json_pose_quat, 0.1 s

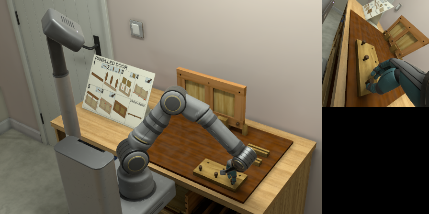R 310 -270 57, 0 0 -100, 71 70 0, 21, tips 13 23 105, 20 56 105, 5 56 105. Base. Camera -887 -927 1269, 65 53 -54, 60 -80 -6
{"arm": {"position": [0.310, -0.270, 0.057], "rotation": [0.000, 0.384, 0.923, 0.001], "gripper": 0.021, "thumb": [0.013, 0.023, 0.105], "index": [0.020, 0.056, 0.105], "middle": [0.005, 0.056, 0.105]}, "base": [0.000, 0.000, 0.000]}

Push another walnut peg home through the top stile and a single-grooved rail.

{"arm": {"position": [0.310, -0.270, 0.055], "rotation": [-0.001, 0.385, 0.923, 0.000], "gripper": 0.011, "thumb": [0.012, 0.029, 0.105], "index": [0.020, 0.053, 0.105], "middle": [0.005, 0.052, 0.105]}}
